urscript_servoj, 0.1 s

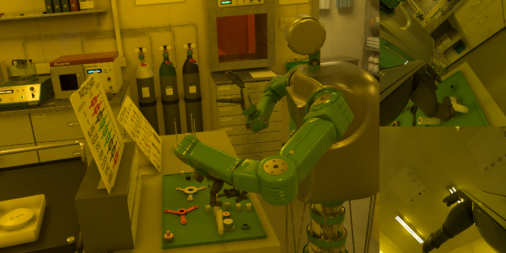R joints 40 70 -80 139 -105 -93 111, 377 -251 348, 93 0 36, -36 0 93, 96, tips 15 -12 123, 21 106 124, 4 106 125. L joints 65 54 -60 100 108 -113 -109, 361 289 105, -1 1 -100, 93 36 0, 26, tips 16 -19 106, 16 -75 107, 6 -44 74. Torso joints 328. Base. Camera 327 1317 702, 12 -94 -31, -99 -10 -8
servoj([0.7061, 1.2257, -1.4035, 2.4289, -1.8377, -1.6156, 1.9436]) # right
rq_move(0) # right
set_thumb([0.015, -0.012, 0.123]) # right
set_index([0.021, 0.106, 0.124]) # right
set_middle([0.004, 0.106, 0.125]) # right
servoj([1.1308, 0.9412, -1.0474, 1.7451, 1.8796, -1.9638, -1.9109]) # left
rq_move(186) # left
set_thumb([0.016, -0.019, 0.106]) # left
set_index([0.016, -0.075, 0.107]) # left
set_middle([0.006, -0.044, 0.074]) # left
set_torso([0.328])
set_base([0.000, 0.000, 0.0000])

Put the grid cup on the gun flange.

servoj([0.7075, 1.2270, -1.4027, 2.4318, -1.8362, -1.6135, 1.9427]) # right
servoj([1.2067, 0.8689, -1.2098, 1.7245, 1.8413, -1.9329, -2.0333]) # left
set_index([0.016, -0.074, 0.107]) # left
set_torso([0.327])
set_base([0.000, 0.000, 0.0001])
